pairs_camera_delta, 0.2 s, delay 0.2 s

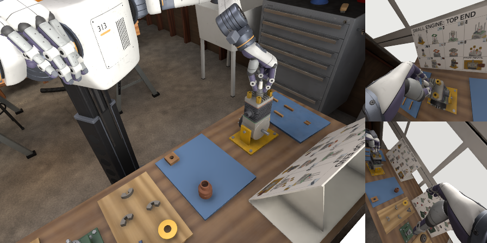R -220 -96 402, 11 74 66, 91 20 -37, 96, tips 15 -12 123, 21 106 124, 4 106 125, -13 107 122, -28 104 102. L 245 -107 743, 4 86 51, -95 -13 28, 4, tips 14 -34 124, 16 -61 125, 7 -45 62, -10 -42 56, -22 -42 51. Base. Camera 668, -10 -74 -67

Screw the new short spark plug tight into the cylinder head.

R: position x=+0 y=+0 z=+0 | L: position x=+0 y=+0 z=-1 rotation rx=+0.4 ry=+5.4 rz=+4.8 grip=-4 thumb thumb_x=+6 thumb_y=-35 thumb_z=-18 index index_x=+8 index_y=+38 index_z=-21 middle middle_x=+0 middle_y=+0 middle_z=+0 ring ring_x=+0 ring_y=+0 ring_z=+0 little little_x=+1 little_y=+0 little_z=+0 | base forward=+0 left=+0 turn_left=+0.0
